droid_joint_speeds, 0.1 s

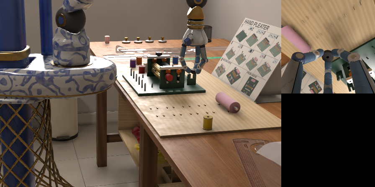R joints 35 32 28 102 -19 50 -125, 514 -109 937, 1 0 -100, -60 80 -1, 22, tips 0 -20 146, 15 8 146, -17 10 146. Torso joints 536. Base. Camera 296 -1752 1338, 2 96 -29, 100 -1 2

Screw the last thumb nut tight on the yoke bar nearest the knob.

[0.01, -0.33, 0.47, 0.50, -0.06, -0.10, -0.80, 0.95, 0.000, 0.000, 0.000, 0.000, 0.000, 0.000, 0.000, 0.000, 0.000, 0.000, 0.000, 0.000, 0.00]
